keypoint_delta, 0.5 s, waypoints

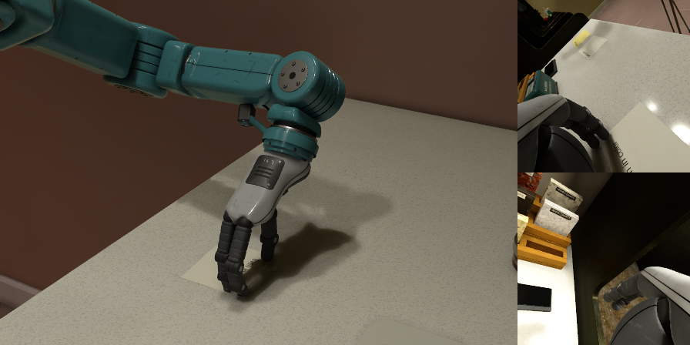R -301 256 276, 0 100 0, 39 0 -92, 96, tips 15 -12 123, 21 106 124, 4 106 125. L 3 456 717, 1 100 0, 48 0 88, 64, tips 15 -7 124, 21 -86 125, 4 -86 125. Camera 470, 1 42 91, 100 -3 0

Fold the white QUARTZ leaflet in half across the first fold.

R500500500 L501489501497499497502499505t500500500i500500500m500500500
